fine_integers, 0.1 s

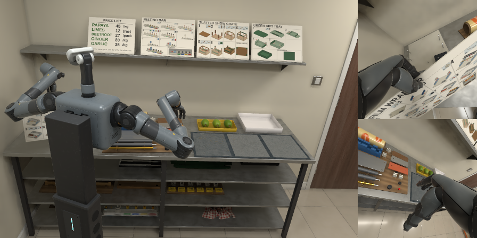R 490 -302 347, 0 -1 -100, 100 -1 0, 96, tips 17 -13 122, 29 106 123, 6 107 125, -18 107 121. L 400 557 371, -18 -16 -97, -71 -67 24, 0, tips 17 -38 123, 24 -51 125, 6 -51 124, -13 -50 120. Base. Camera -1031 -840 1131, 85 29 -43, 35 -94 6
48954,-30242,34700,22294,22102,-82,9600,1684,-1272,12193,2906,10598,12349,560,10702,12461,-1797,10682,12107,39991,55674,37146,26818,-11598,-1495,0,1675,-3755,12308,2382,-5104,12478,560,-5067,12406,-1288,-5040,12038,0,0,0

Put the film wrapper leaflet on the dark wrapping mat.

48941,-30253,34705,22296,22103,-71,9600,1682,-1267,12195,2905,10594,12351,560,10697,12462,-1797,10676,12109,40243,55229,37434,26914,-11295,-1450,0,2076,-6733,10767,2182,-3196,11552,560,-4170,11916,-1306,-4753,11918,0,0,1
